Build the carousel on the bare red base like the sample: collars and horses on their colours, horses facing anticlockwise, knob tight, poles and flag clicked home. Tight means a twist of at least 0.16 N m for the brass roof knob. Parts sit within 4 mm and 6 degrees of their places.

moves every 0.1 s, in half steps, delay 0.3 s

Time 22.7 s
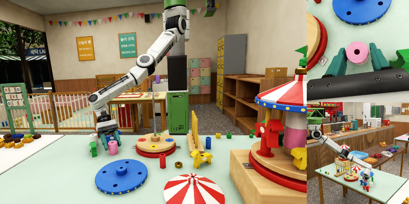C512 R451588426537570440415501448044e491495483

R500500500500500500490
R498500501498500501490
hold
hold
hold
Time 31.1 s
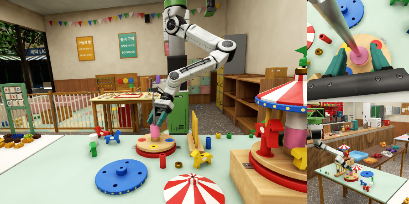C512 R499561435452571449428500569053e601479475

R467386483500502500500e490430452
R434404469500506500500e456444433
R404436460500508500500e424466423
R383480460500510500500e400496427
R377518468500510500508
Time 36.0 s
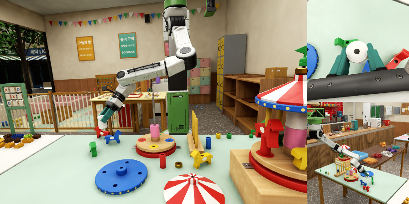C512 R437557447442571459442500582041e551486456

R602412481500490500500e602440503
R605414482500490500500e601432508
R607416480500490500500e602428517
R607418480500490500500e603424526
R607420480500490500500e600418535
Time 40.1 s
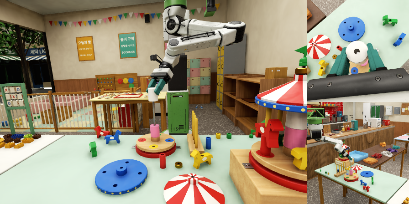C512 R498531436452571448427500569041e606462470

R501586502
R501570502
R501550502
R500532500
R500522500500500500513
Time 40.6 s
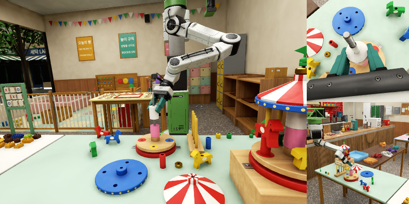C512 R499553435451570448427500569040e603476475

hold
R501504502
R500500500
hold
R500500500
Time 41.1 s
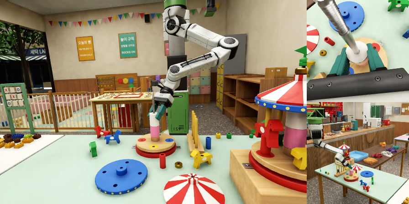C512 R499558436451570448427500569040e602479476

hold
hold
R500472500
R500444500e513470491
R500422500e516458487
R500412500e518448484
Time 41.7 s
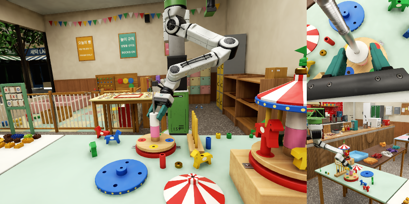C512 R499558436451571448427500569053e602478475

R500406500e516442480
R498406501e513440480
R498406501e510440482
R506414501502500499477
R540454510514494488500
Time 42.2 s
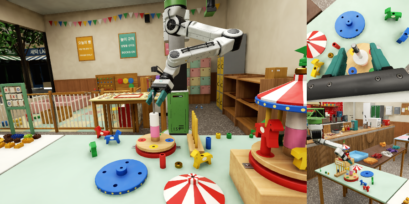C512 R499536436451571448427500569053e606464471

R577498519526488478500e519428500
R603540526535486470500e529466522
R617566529540484467500e535504539
R620578534544482469500e526504533
R617580536545482470500e515490516
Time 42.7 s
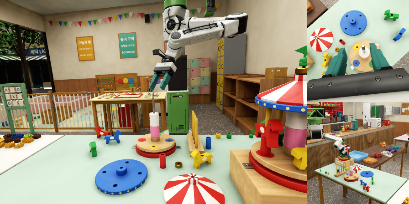C512 R509524438462581455424500564044e611448471

R610578533542484473500e506490506
R601570530539486475500e501500502
R577554523530490480500e500504500
R551536517521492489500
R524518508
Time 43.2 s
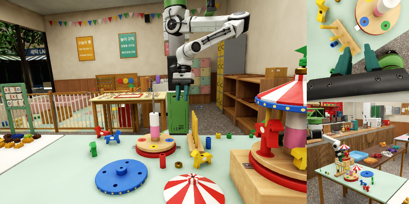C512 R540544447492599487415500552030e615448476

R507504503503498498500
hold
R500498500
hold
R500510500
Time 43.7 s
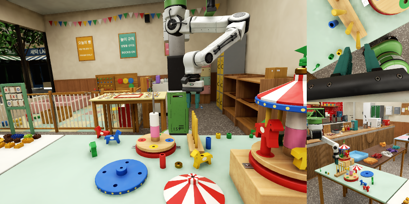C512 R549551449500600500412500548030e615449476

R498530501
R498546501
R500556500
R500554500500500500470
R501546502
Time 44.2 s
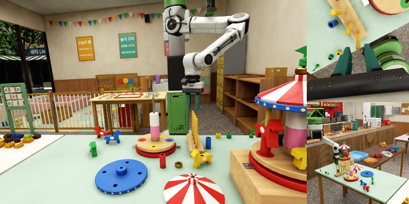C512 R549555449500600500412500548030e614453475

R500530500
hold
hold
hold
hold
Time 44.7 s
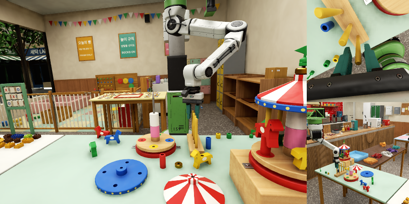C512 R549566449500600500412500548025e611460475

hold
hold
R500474500
R498448501
R496432505
R484432513
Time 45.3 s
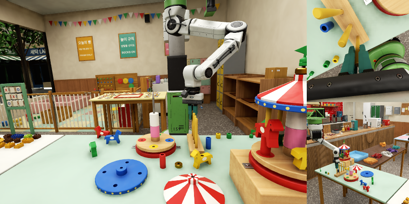C512 R549566449500600500412500548011e612459475

R447442532500496500500
R408456553500490500500
R379468555500488500500
R367472541500486500500
R362478516500484500500
